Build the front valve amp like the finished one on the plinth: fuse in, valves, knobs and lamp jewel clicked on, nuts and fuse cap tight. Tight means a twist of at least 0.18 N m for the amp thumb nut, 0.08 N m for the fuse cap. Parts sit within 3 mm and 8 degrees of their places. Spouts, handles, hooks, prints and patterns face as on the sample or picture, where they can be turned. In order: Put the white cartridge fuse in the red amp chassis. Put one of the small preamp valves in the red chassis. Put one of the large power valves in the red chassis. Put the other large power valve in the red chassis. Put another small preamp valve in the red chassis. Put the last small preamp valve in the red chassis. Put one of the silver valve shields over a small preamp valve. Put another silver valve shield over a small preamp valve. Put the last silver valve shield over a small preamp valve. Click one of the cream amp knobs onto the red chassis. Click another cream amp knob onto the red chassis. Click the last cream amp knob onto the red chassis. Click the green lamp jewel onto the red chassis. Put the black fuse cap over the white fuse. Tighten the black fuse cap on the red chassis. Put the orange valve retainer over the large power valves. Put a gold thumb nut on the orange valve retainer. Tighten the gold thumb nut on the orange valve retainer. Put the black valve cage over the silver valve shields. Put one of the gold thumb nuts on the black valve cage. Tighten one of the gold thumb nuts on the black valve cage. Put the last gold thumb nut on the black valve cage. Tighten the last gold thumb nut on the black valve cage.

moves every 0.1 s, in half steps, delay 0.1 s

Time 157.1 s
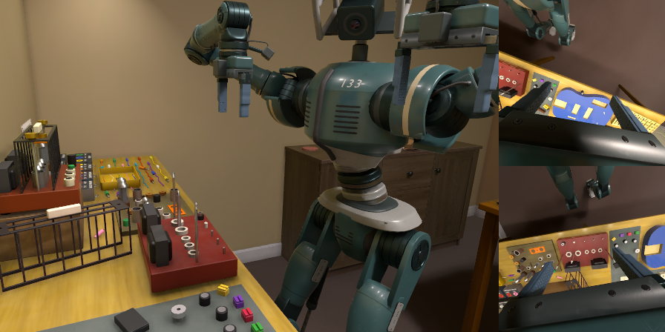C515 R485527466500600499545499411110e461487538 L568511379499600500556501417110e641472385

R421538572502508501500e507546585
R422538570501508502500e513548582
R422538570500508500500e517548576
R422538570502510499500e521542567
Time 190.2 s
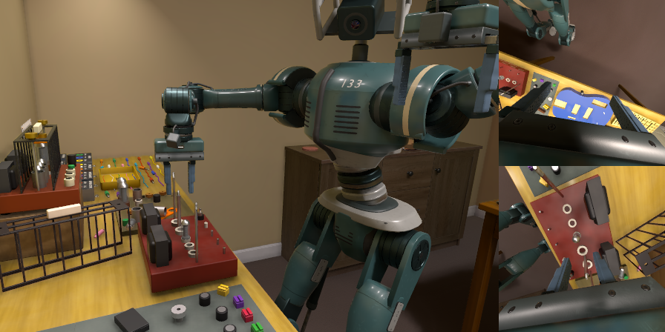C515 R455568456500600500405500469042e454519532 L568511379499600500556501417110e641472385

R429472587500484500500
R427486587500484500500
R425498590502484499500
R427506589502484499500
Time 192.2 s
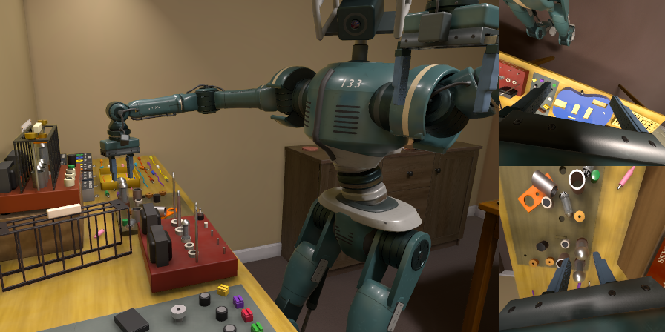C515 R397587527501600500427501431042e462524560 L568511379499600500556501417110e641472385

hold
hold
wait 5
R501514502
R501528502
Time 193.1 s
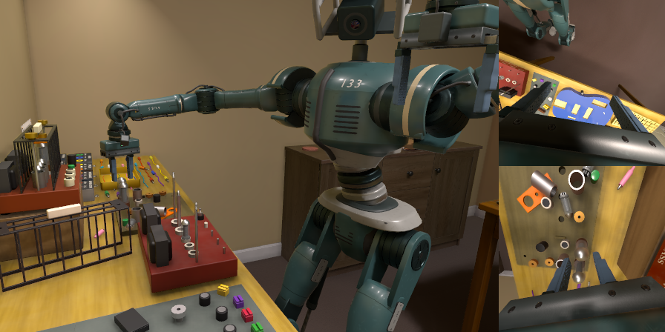C515 R397588527500600500427501431042e462524560 L568511379499600500556501417110e641472385

R500536500
R499536498
R500534500
R500528500
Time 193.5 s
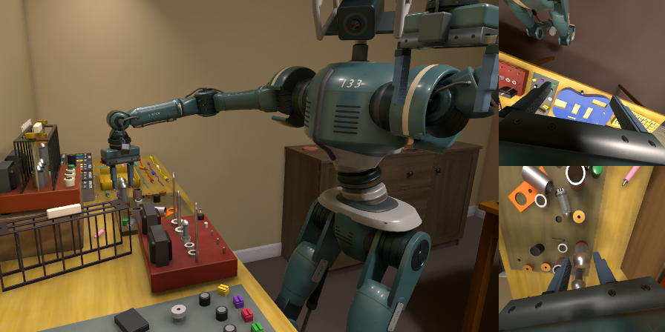C515 R397595527501600500427501431042e462527559 L568511379499600500556501417110e641472385

R500516500
hold
hold
R500500500500500500460
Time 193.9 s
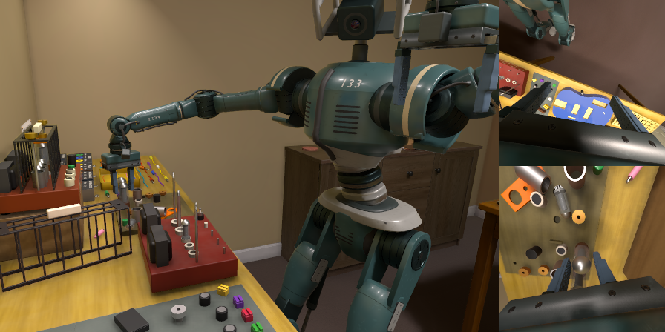C515 R397597527501600500427501431042e462528559 L568511379499600500556501417110e641472385

R500500500500500500460
R500500500500500500461
hold
R500496500
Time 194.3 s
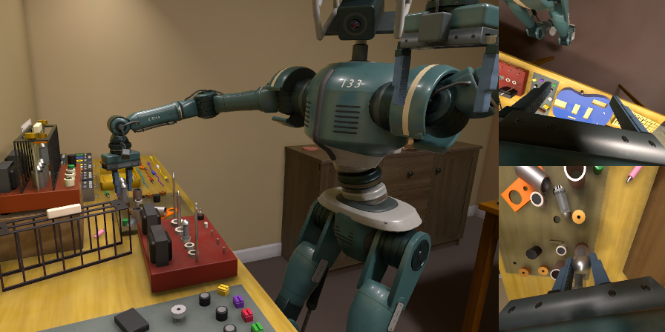C515 R397597527501600500427501431030e462528559 L568511379499600500556501417110e641472385

R502478499
R505456495
R516434483e507472517
R531420469e507466519
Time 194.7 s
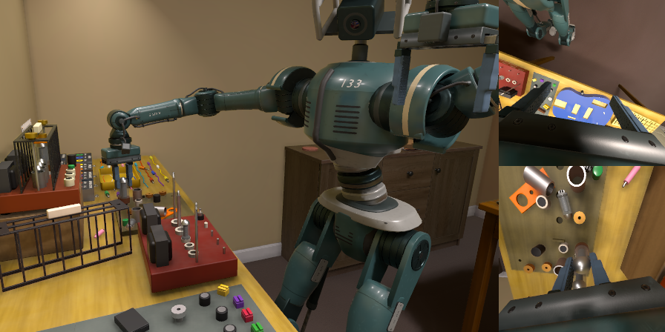C515 R398589525500600500427500431030e463524561 L568511379499600500556501417110e641472385

R544416457
R552418448
R557424444
R558428442
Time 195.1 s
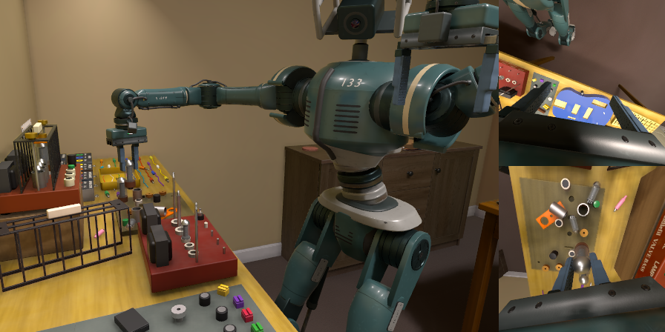C515 R409572515500600500427500431030e464519564 L568511379499600500556501417110e641472385

R560430441500500500500
R562432439
R563438437
R565442434
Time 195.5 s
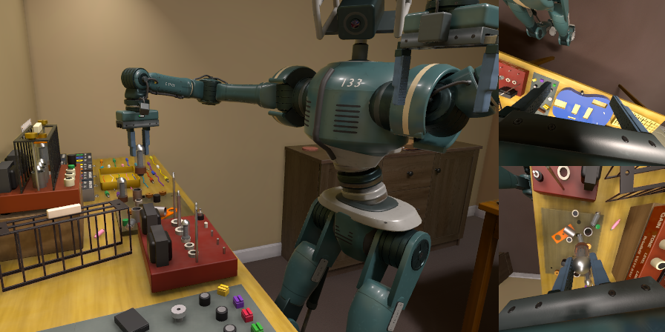C515 R422558502500600500427500431030e463516562 L568511379499600500556501417110e641472385

R566444434
R568446433
R570452431e482474459
R572460430e480478452
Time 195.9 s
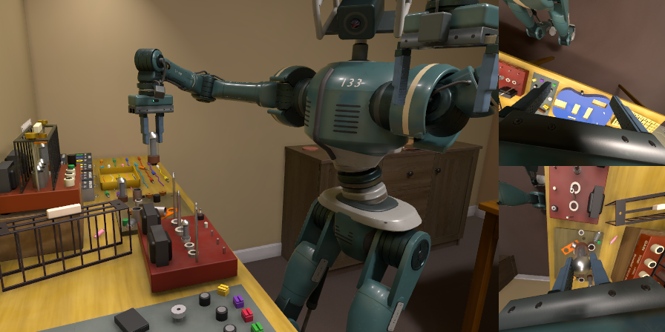C515 R436547488500600500427500432030e460512555 L568511379499600500556501417110e641472385

R568472431e482482449
R563488437
R550512450
R538532464
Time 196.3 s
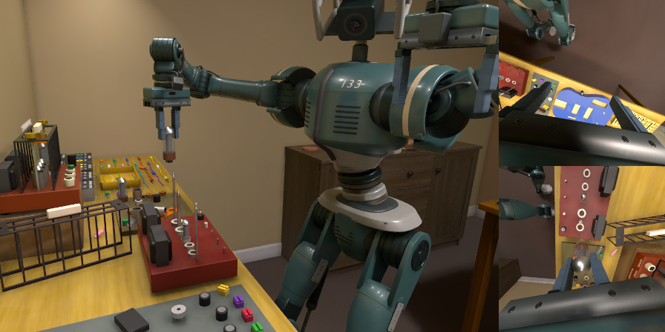C515 R449544475500600500427500432030e457510546 L568511379499600500556501417110e641472385

R520562482
R506584492
R499600498
R498602501
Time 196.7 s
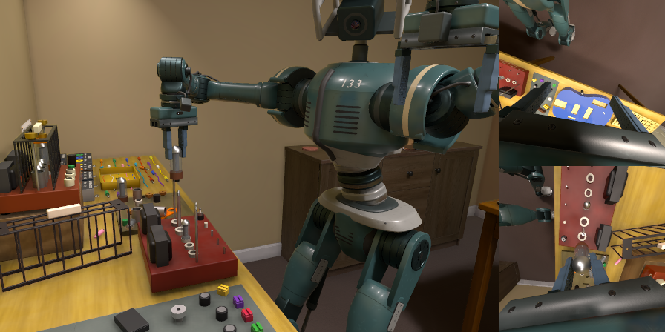C515 R452561472500600500427500432030e456516545 L568511379499600500556501417110e641472385

R500592500
R500576500
R500556500
R500538500
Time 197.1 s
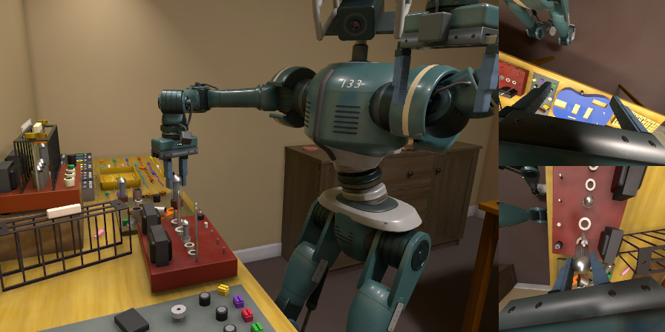C515 R452577472500600500427500431030e457523546 L568511379499600500556501417110e641472385

R500520500
R500510500
R500504500
hold
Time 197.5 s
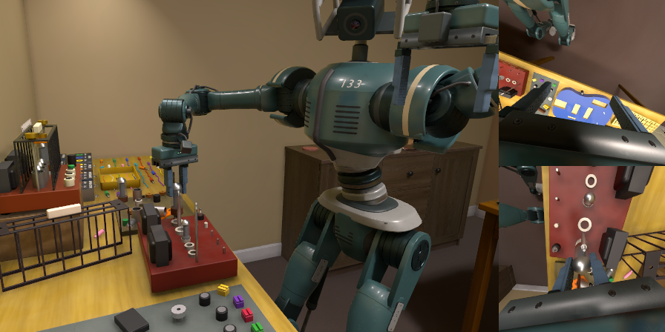C515 R452580472500600500427500431030e457524546 L568511379499600500556501417110e641472385

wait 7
R500510500
R500518500e500500500
R500524500
R500520500
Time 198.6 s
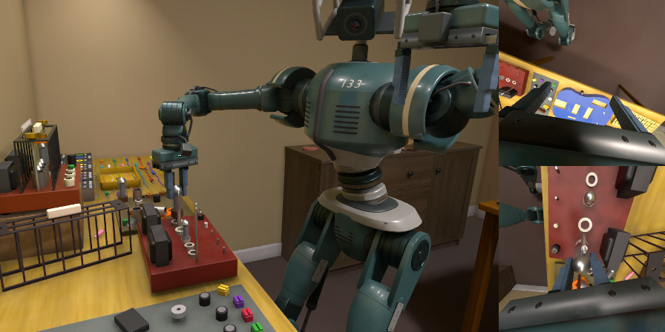C515 R452583472500600500427500431030e457524546 L568511379499600500556501417110e641472385

R502520499
R500520500
R500522500
R500528500
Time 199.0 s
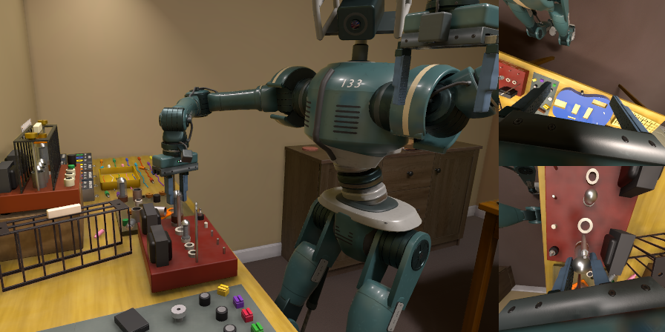C515 R452586472500600500427500431030e457525546 L568511380499600500556501417110e641472385

R500530500
hold
hold
R502514499
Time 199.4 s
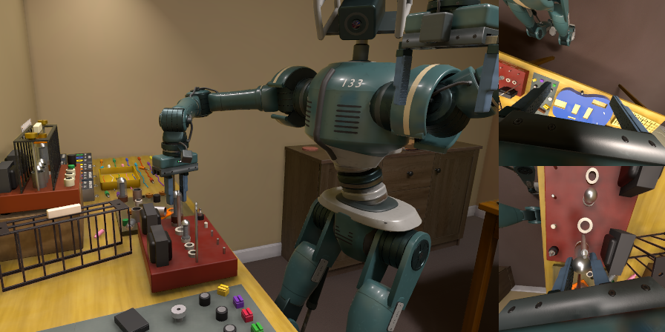C515 R452586472500600500427500432030e457526546 L568511380499600500556501417110e641472385

R502500499
R502498499
hold
hold
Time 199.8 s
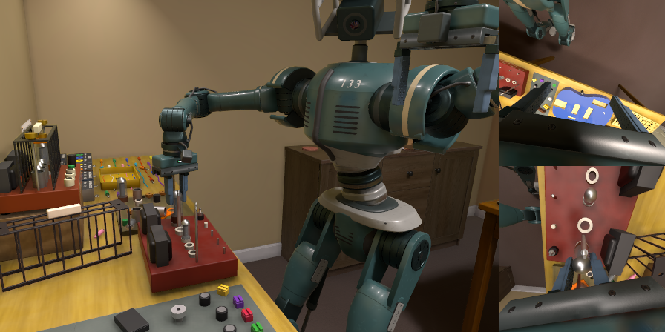C515 R452586472500600500427500432030e457526546 L568511379499600500556501417110e641472385

hold
R502498499500500500512
hold
R500498500
hold
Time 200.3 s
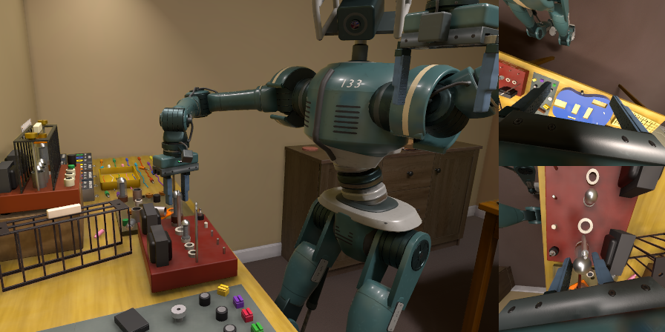C515 R452585472500600500427500431042e457526546 L568511379499600500556501417110e641472385

R498496501
R500478500
R500456500
R499428502
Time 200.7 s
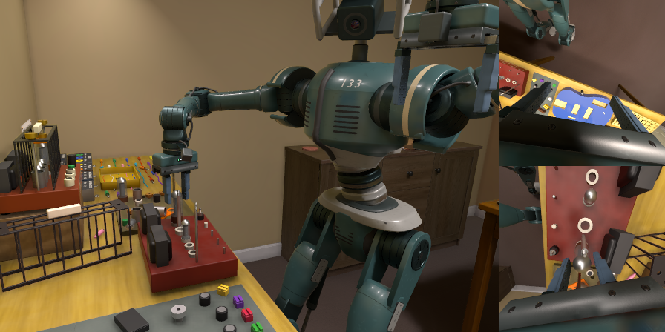C515 R452582472500600500427500431042e457524546 L568511379499600500556501417110e641472385

R495412505
R484412517
R470424533
R451444555
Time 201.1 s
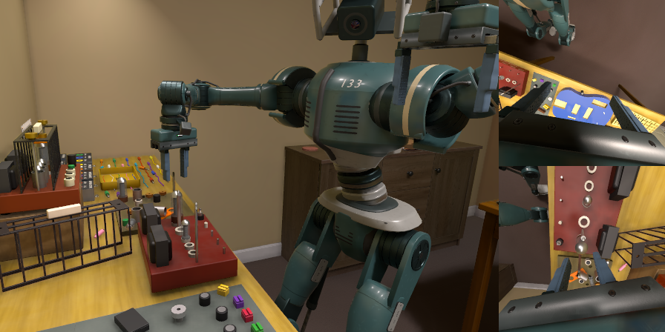C515 R450565475500600500427500432042e457518549 L568511379499600500556501417110e641472385

R437464570
R429484578e522492550
R427498581e523496545
R428510583e522498540
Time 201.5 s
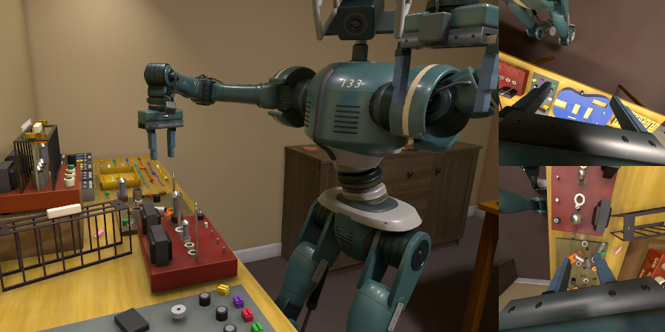C515 R436558489500600500427500432042e462516559 L568511379499600500556501417110e641472385

R427516581
R427522581
R429528580
R429532578
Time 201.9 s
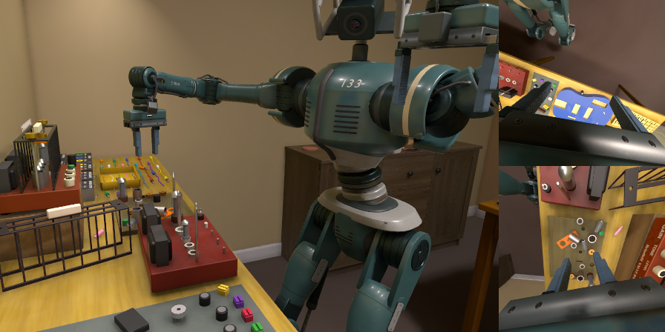C515 R421562506500600500427500432042e466517566 L568511379499600500556501417110e641472385

R430536578
R430540578
R432542575
R433546573
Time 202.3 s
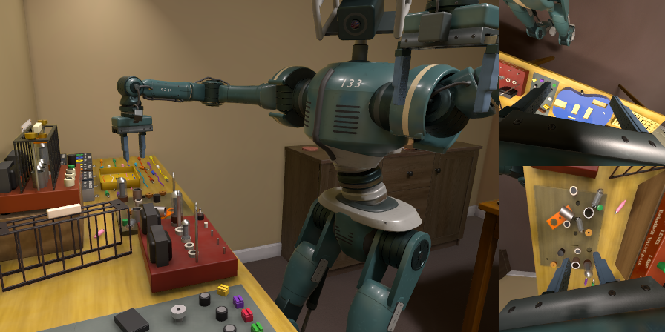C515 R407570523500600500427500432042e466519567 L568511379499600500556501417110e641472385

R438550569
R446550559
R453550548
R469544531500498500500
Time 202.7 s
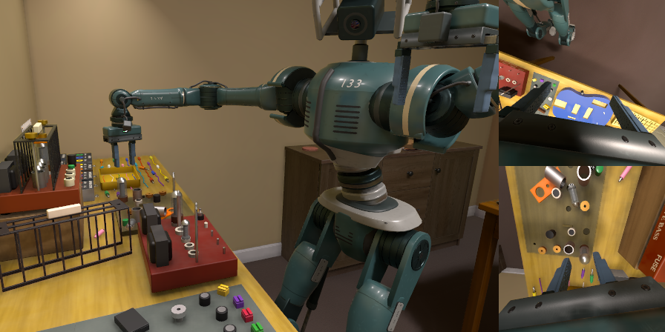C515 R394580537500600500427500432042e463522562 L568511379499600500556501417110e641472385

R482538518
R493524504
R498512501
R499504498
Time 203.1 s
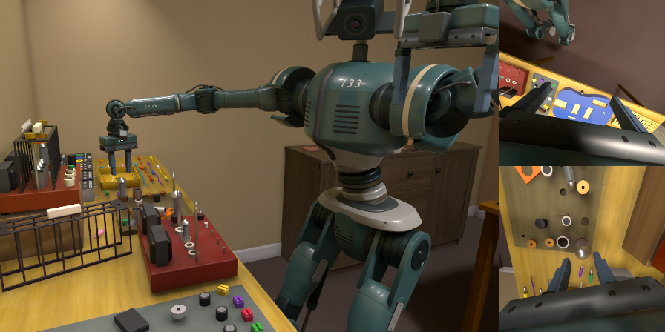C515 R391587540501600500428501431042e462524560 L568511379499600500556501417110e641472385

hold
R500502500
hold
hold
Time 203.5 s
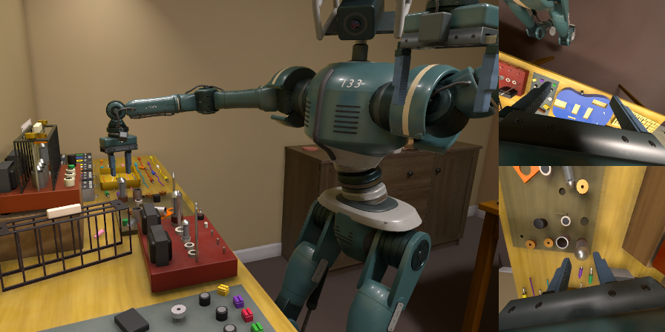C515 R391587540500600500428500431042e462524560 L568511379499600500556501417110e641472385

hold
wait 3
R500514500
R500526500
R500536500
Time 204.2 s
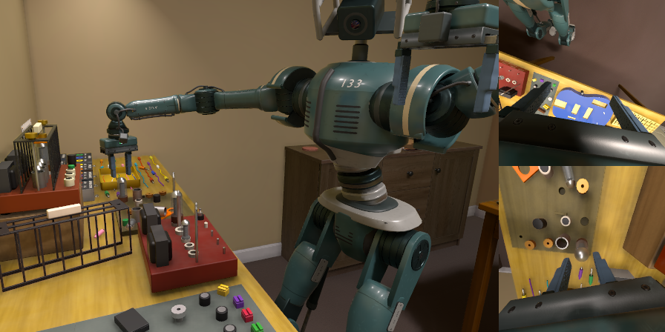C515 R391590540501600500428501431042e462525559 L568511379499600500556501417110e641472385

R499536498
R500534500
R500528500
R500518500
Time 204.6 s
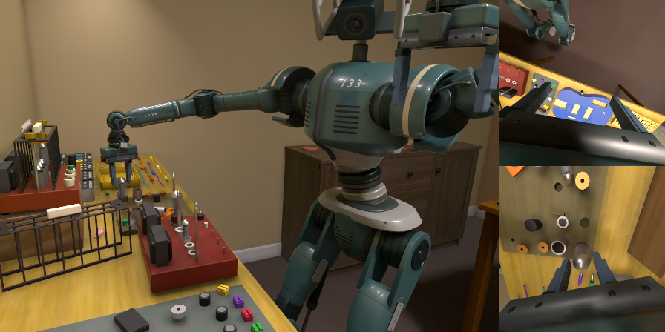C515 R391597540501600500428501431042e462528558 L568511379499600500556501417110e641472385

hold
R500500500
R502498499500502500460
R500500500500502500460
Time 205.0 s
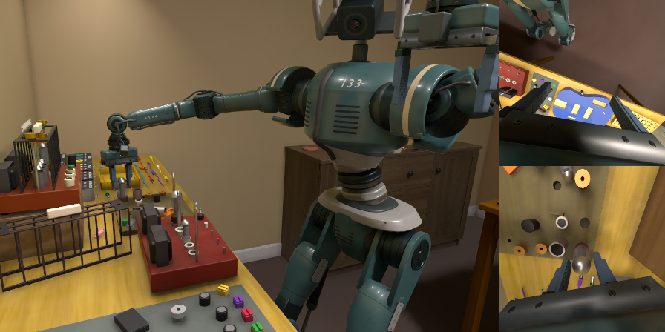C515 R391597540500600500427500431040e462528558 L568511379499600500556501417110e641472385

R500500500500500500460
R500500500
R500496500
R500478500
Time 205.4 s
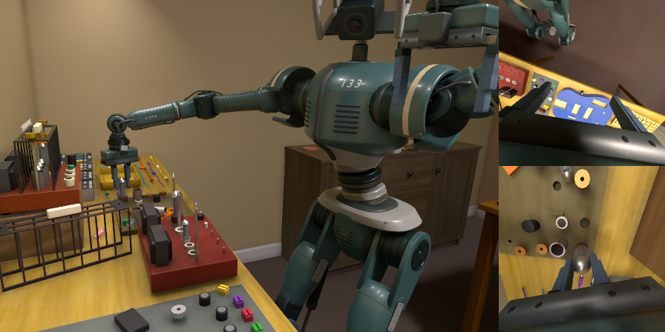C515 R391597540500600500427501431030e462528558 L568511379499600500556501417110e641472385

R500454500e503478510
R503428497e504468515
R510412491e505462519
R523408471e510470522
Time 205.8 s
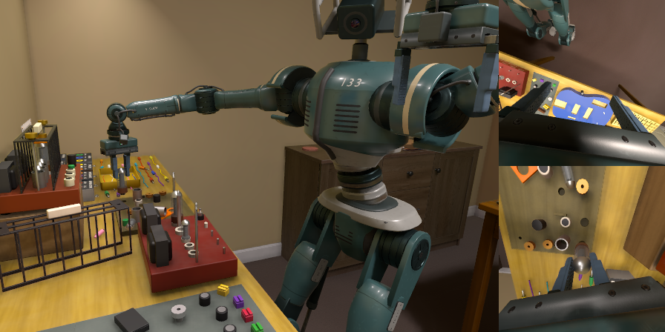C515 R392584539500600500427500431030e463522561 L568511379499600500556501417110e641472385

R537412454e513472525
R549420438e512478520
R558428432
R560438427
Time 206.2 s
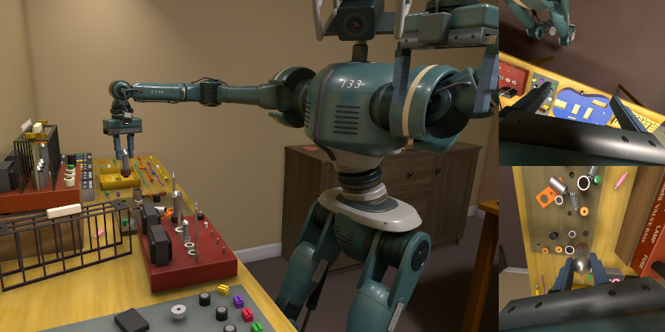C515 R401567528500600500427500431030e465518565 L568511379499600500556501417110e641472385

R562444424
R563448420
R565452420
R566458417
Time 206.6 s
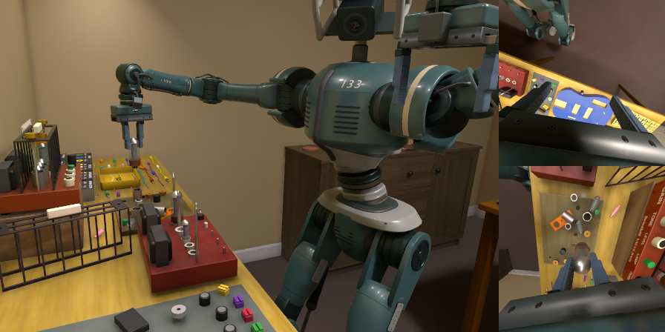C515 R415556511500600500427500431030e465515564 L568511379499600500556501417110e641472385

R568462416
R568466416
R570468416500498500500e481482462
R570474416
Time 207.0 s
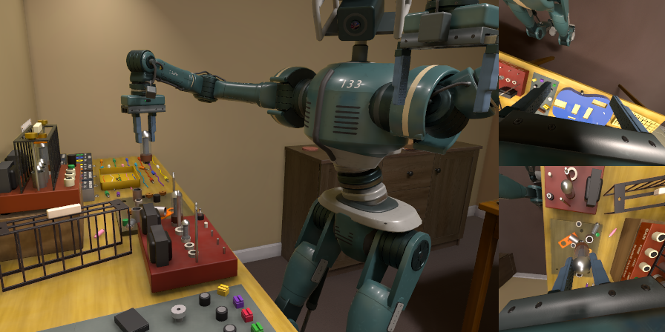C515 R429549494500600500428500431030e461513558 L568511379499600500556501417110e641472385

R569480414
R571488413
R571496413
R571508413
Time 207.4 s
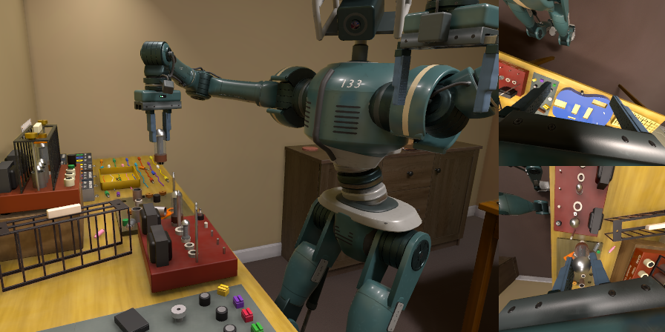C515 R444546476500600501428500431030e457511546 L568511379499600500556501417110e641472385

R566524417
R555546430
R540564451e492518465
R522584473e496528487
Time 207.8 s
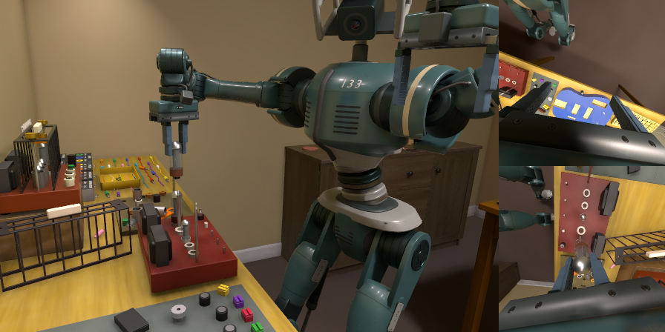C515 R455554461500600501428500431030e454513534 L568511379499600500556501417110e641472385

R509598489e500536500
R503598497
R500582500
R500562500
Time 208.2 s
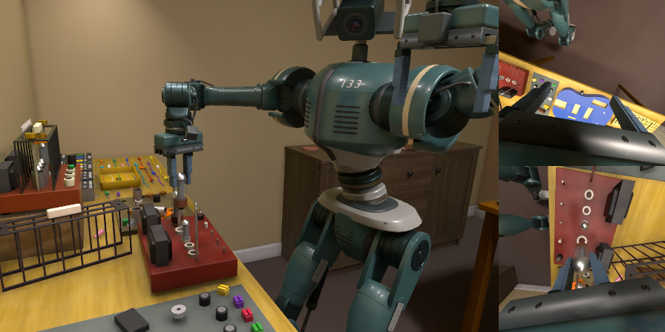C515 R457574460500600501428501431030e454521534 L568511379499600500556501417110e641472385

R500544500
R500526500
R500512500
hold
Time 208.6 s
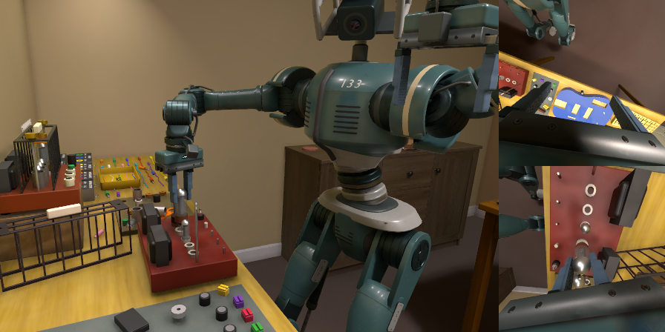C515 R457580460500600500428500431030e454524534 L568511379499600500556501417110e641472385

R500500500
hold
hold
R500500500
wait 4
R500510500
R500518500
R500522500
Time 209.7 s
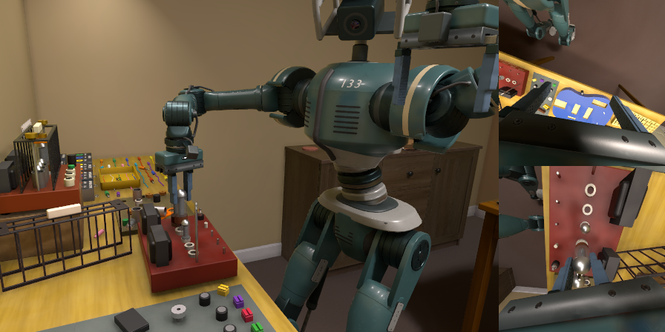C515 R457582460500600501428500431030e454525534 L568511379499600500556501417110e641472385

R500520500
R500522500
R500522500
R500522500
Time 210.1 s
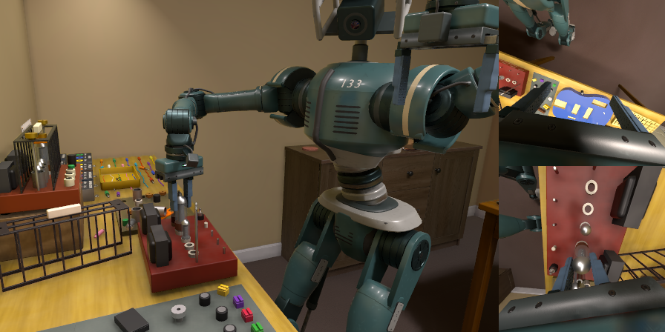C515 R457586460500600500428500431030e454526534 L568511379499600500556501417110e641472385

R500528500
R500530500
hold
hold
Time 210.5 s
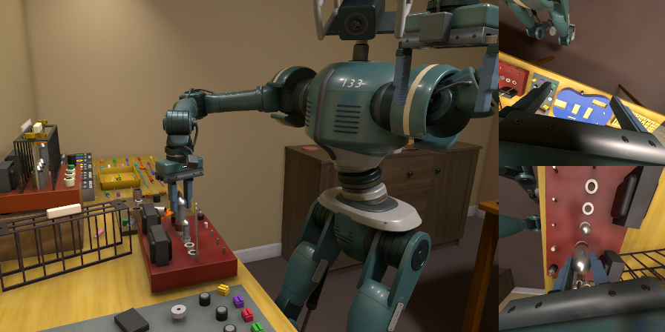C515 R457586460500600501428500431030e454526533 L568511380499600500556501417110e641472385

R500514500
R500500500
R502498499
hold
hold
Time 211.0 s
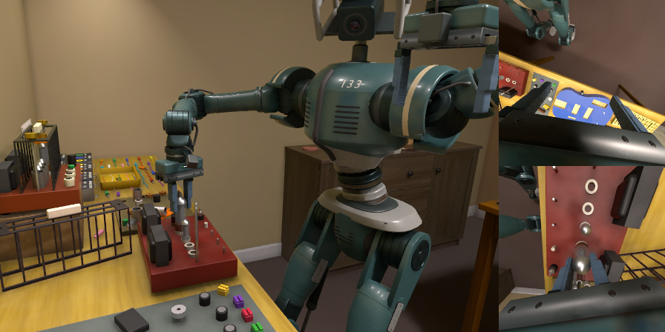C515 R457586460500600500428500431030e454526534 L568511379499600500556501417110e641472385

hold
R502498499500500500512
hold
R500498500
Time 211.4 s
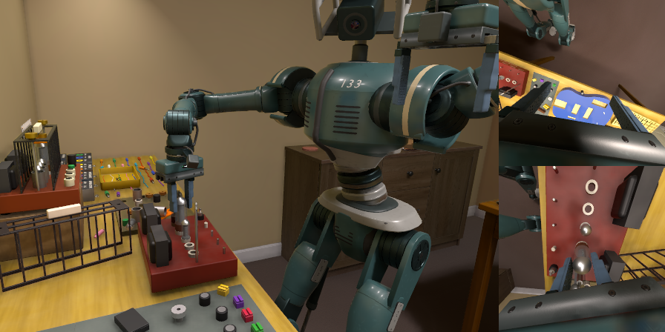C515 R457585460500600500428500431042e454526534 L568511379499600500556501417110e641472385

hold
R498496501
R500480500
R498458501
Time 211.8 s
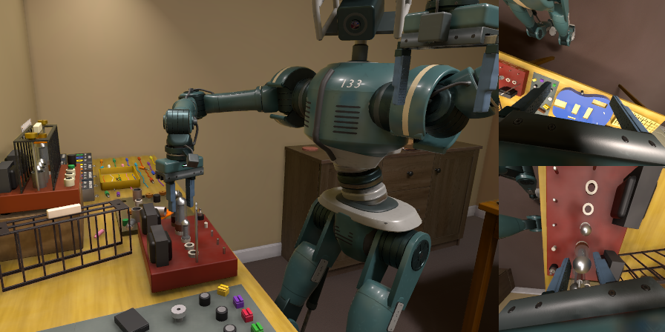C515 R457584460500600500428500431042e454525534 L568511379499600500556501417110e641472385

R497432505499500498500
R492414508497500497487
R481418522494500493500
R471434537491500490500
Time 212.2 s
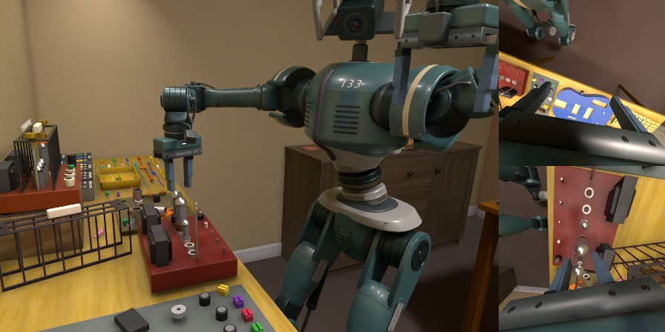C515 R455568462502600498428500431029e454520537 L568511379499600500556501417110e641472385

R457458556486500485500
R446478567481500483500
R440502575479500479500
R440518575479500479500e531508572
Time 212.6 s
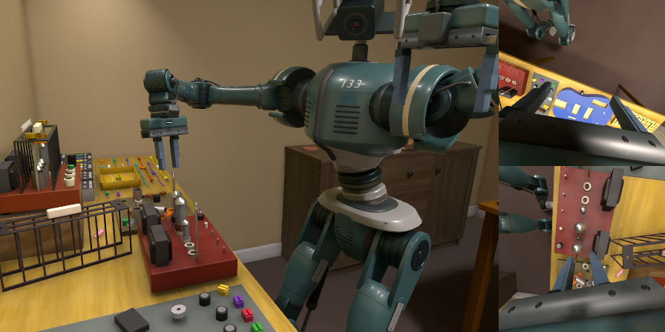C515 R445563475515598486428500431029e459520553 L568511380499600500556501417110e641472385

R442532574480500481500
R443540572480500481500
R445546570480500481500
R446552565481500483500
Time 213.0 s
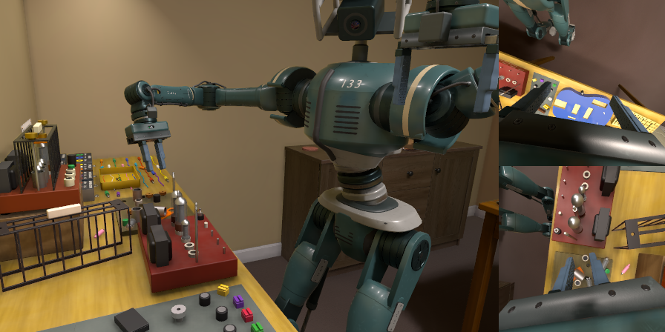C515 R433570490529591471428501431029e464522563 L568511379499600500556501417110e641472385

R449560564483500484500
R453566561483500484500
R457574554486500485500
R461580546486500487500
